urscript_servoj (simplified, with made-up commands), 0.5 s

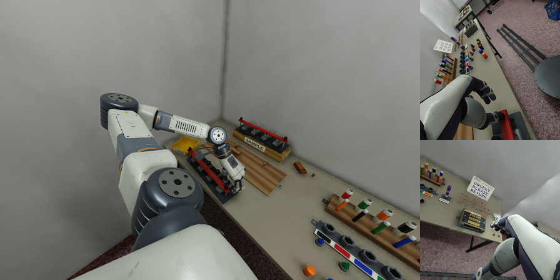R joints -50 83 106 109 96 -108 13, 334 -499 434, 0 0 -100, 100 0 0, 96, tips 15 -12 123, 21 106 124, 4 106 125, -13 107 122, -28 104 102. L joints 64 109 -85 127 121 -50 -67, 302 373 112, 0 1 -100, -38 92 1, 22, tips 16 -29 126, 24 -66 125, 7 -66 126, -10 -41 66, -21 -39 60. Torso joints 735. Base. Head 67 36. Camera 85 81 606, 32 74 -59, 92 -40 0
right: servoj([-0.8774, 1.4471, 1.8484, 1.9107, 1.6774, -1.8781, 0.2317])
right: rq_move(0)
right: set_thumb([0.015, -0.012, 0.123])
right: set_index([0.021, 0.106, 0.124])
right: set_middle([0.004, 0.106, 0.125])
right: set_ring([-0.013, 0.107, 0.122])
right: set_little([-0.028, 0.104, 0.102])
left: servoj([1.1218, 1.9038, -1.4815, 2.2161, 2.1058, -0.8644, -1.1730])
left: rq_move(196)
left: set_thumb([0.016, -0.029, 0.126])
left: set_index([0.024, -0.066, 0.125])
left: set_middle([0.007, -0.066, 0.126])
left: set_ring([-0.010, -0.041, 0.066])
left: set_little([-0.021, -0.039, 0.060])
set_torso([0.735])
set_base([0.000, 0.000, 0.0000])
set_head([1.1642, 0.6304])

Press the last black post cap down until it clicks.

right: servoj([-0.8782, 1.4442, 1.8471, 1.9124, 1.6773, -1.8758, 0.2307])
left: servoj([1.1302, 1.9123, -1.4741, 2.2169, 2.1225, -0.8763, -1.1787])
left: set_thumb([0.015, -0.028, 0.124])
left: set_index([0.024, -0.065, 0.125])
left: set_ring([-0.010, -0.041, 0.065])
set_base([0.000, 0.000, 0.0003])
set_head([1.1631, 0.6304])
